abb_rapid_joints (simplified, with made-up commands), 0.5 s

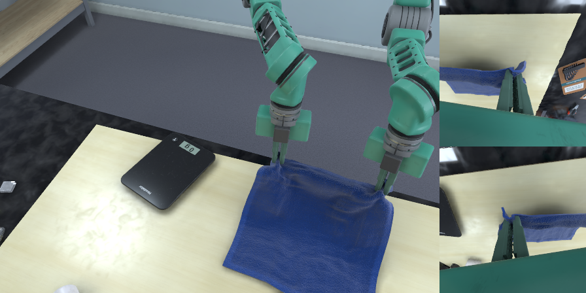R joints -38 17 37 44 141 107 163, 498 129 306, 18 3 -98, -36 93 -4, 5. L joints 15 -12 35 86 139 122 121, 461 356 306, 18 3 -98, 4 100 4, 4. Torso joints 453. Base. Camera 1013 358 993, -53 -41 -74, -55 84 -7
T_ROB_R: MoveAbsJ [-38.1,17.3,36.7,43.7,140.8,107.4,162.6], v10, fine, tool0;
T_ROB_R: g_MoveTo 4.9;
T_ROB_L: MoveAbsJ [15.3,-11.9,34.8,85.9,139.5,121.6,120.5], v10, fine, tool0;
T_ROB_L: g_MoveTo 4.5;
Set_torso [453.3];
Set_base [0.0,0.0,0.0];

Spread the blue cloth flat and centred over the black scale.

T_ROB_R: MoveAbsJ [-37.9,20.2,39.6,48.2,135.7,104.0,162.8], v300, fine, tool0;
T_ROB_R: g_MoveTo 6.6;
T_ROB_L: MoveAbsJ [15.1,-7.2,37.6,90.4,142.6,117.9,123.3], v300, fine, tool0;
T_ROB_L: g_MoveTo 0.0;
Set_base [-0.1,0.0,0.0];
